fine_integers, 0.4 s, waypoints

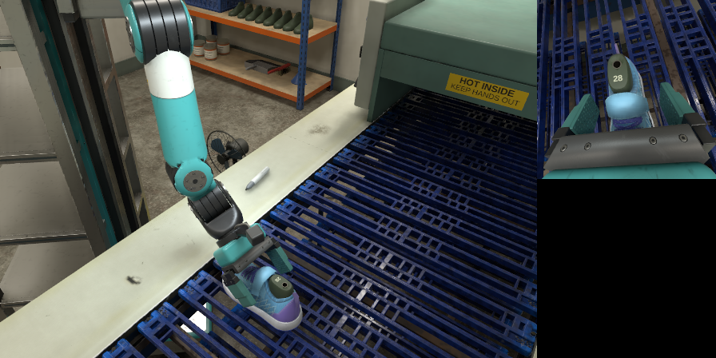R 482 -599 61, 51 -57 -65, -75 -67 0, 94. Camera 426 -1088 688, 10 79 -61, 99 -12 1
48161,-59916,6074,23546,-10556,10843,9371

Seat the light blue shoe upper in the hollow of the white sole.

46718,-58368,10192,23539,-10559,10840,9371
